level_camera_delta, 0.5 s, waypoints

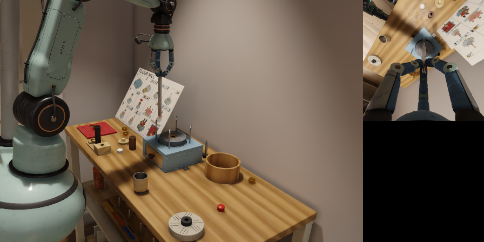R -67 279 1224, -1 100 0, 65 0 76, 7, tips 0 -10 146, 11 6 146, -10 6 147. Base. Camera 641, 2 36 93, 100 -5 0

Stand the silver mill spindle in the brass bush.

R559556496501499499493t500506497i490497495m510495495
